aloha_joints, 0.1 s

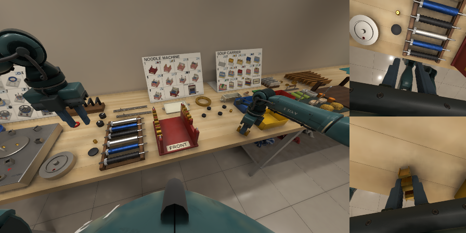R joints 71 53 -79 77 -100 83 -20, 523 -365 18, 0 0 -100, 69 -72 0, 19. L joints 123 69 -109 116 -74 96 -118, 381 308 223, 0 0 -100, 27 -96 0, 32. Torso joints 432. Base. Head 0 42. Camera 113 0 487, 74 0 -67, 0 -100 0
[2.155, 1.196, -1.898, 2.030, -1.292, 1.679, -2.052, 0.29, 1.240, 0.926, -1.382, 1.341, -1.741, 1.452, -0.355, 0.17, 0.432, 0.000, 0.000, 0.000, -0.001, 0.733]

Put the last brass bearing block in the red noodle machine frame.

[2.155, 1.197, -1.898, 2.030, -1.292, 1.679, -2.052, 0.29, 1.245, 0.929, -1.380, 1.344, -1.739, 1.458, -0.353, 0.00, 0.432, 0.000, 0.000, 0.000, -0.001, 0.733]
